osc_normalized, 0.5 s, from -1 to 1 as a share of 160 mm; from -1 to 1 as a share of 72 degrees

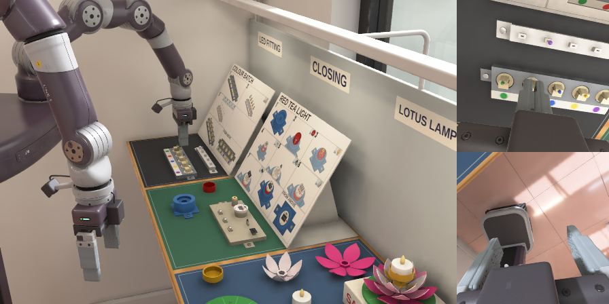R 367 -278 161, 1 -1 -100, 0 -100 1, 94. L 339 556 59, 0 -1 -100, 40 -91 1, 4. Base. Camera 704 -1041 700, -12 91 -39, 99 13 -2

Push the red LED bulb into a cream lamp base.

[0.000, 0.000, 0.000, 0.000, 0.000, 0.000, -1.00, -0.001, -0.003, -0.112, 0.000, 0.000, 0.000, 1.00, 0.000, 0.000, 0.000]
